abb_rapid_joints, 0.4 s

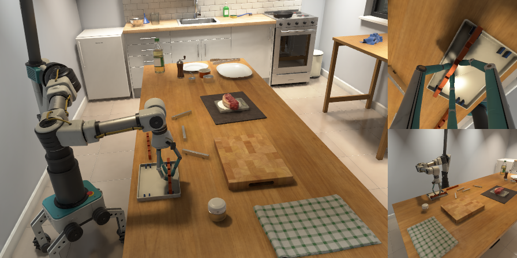R joints 112 126 -96 92 -99 90 2, 196 -728 30, 8 -6 -99, -80 59 -10, 25, tips 0 -7 200, 21 12 199, -21 12 199. Torso joints 258. Base. Camera -413 -1569 783, 59 66 -47, 73 -68 -4
MoveAbsJ [111.7,126.3,-96.0,91.9,-99.3,90.1,1.6], vmax, fine, tool0;
g_MoveTo 24.8;
Set_thumb [0.0,-7.4,199.9];
Set_index [21.1,12.4,199.0];
Set_middle [-21.5,11.8,199.2];
Set_torso [258.5];
Set_base [0.0,0.0,0.0];

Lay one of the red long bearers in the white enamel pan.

MoveAbsJ [112.1,126.6,-97.2,91.9,-99.5,89.2,1.5], vmax, fine, tool0;
g_MoveTo 9.8;
Set_thumb [0.0,8.6,193.7];
Set_index [16.2,1.1,196.7];
Set_middle [-15.7,-0.5,195.9];
Set_torso [257.2];
Set_base [0.1,0.1,0.0];
